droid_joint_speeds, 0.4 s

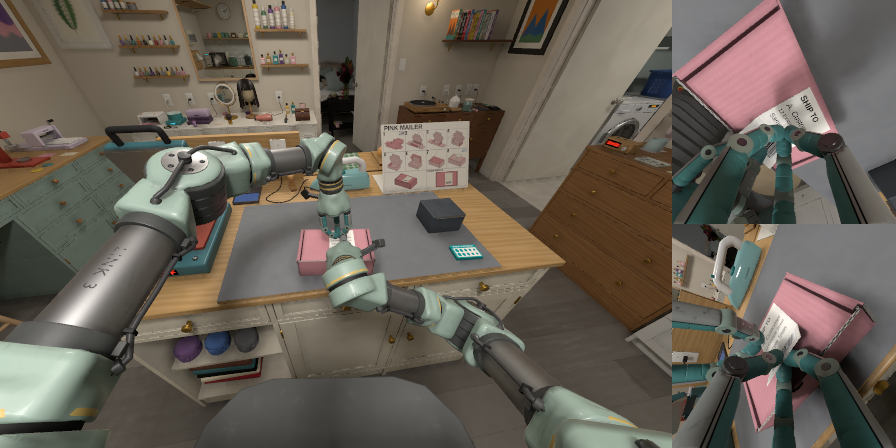R joints 49 14 -65 122 48 -134 -65, 548 -29 956, 85 0 -53, -53 0 -85, 0, tips 0 -9 146, 5 3 146, -6 4 146. L joints 100 3 -107 58 -96 92 23, 602 -16 975, 0 -10 -99, 100 -1 0, 0, tips 0 8 147, 7 -3 147, -6 -3 147. Torso joints 363. Base. Head -1 39. Camera 113 -2 1409, 77 -1 -63, -2 -100 0

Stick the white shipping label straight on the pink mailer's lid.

[0.00, 0.00, 0.00, 0.00, 0.00, 0.00, 0.00, 1.00, 0.000, 0.000, 0.000, 0.000, 0.000, 0.000, 0.000, 0.000, 0.000, -0.10, -0.01, -0.01, -0.01, -0.03, -0.09, 0.05, 1.00, 0.000, 0.000, 0.000, 0.000, 0.000, 0.000, 0.000, 0.000, 0.000, 0.000, 0.000, 0.000, 0.000, 0.00, 0.00]
